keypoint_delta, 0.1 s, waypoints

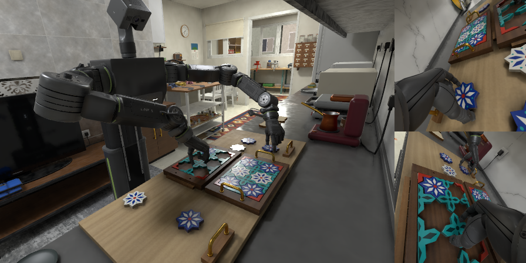R -8 354 642, -4 100 0, 99 4 11, 19, tips 12 16 104, 12 59 105, 5 37 58, -8 35 51, -18 34 47. L 296 364 772, 0 100 -2, -4 2 100, 43, tips 13 -1 105, 12 -77 106, 5 -37 62, -8 -34 55, -18 -33 50. Base. Camera 1294, -2 34 94, 100 5 0

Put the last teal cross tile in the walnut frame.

R498502500499500499508500501t500499500i500501500m500500500r500499501l500500500 L501502501499499496497499507t500496500i500504500m500500500r500500500l500500500 B500500500
